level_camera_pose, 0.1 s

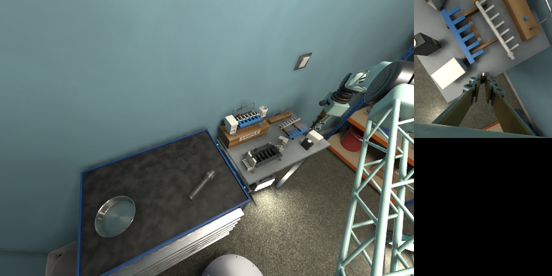R 738 792 726, -4 100 1, 22 0 98, 14. Camera 819, 0 78 62, 100 0 0
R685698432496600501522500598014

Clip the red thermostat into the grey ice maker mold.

R684692431493600502526500596000
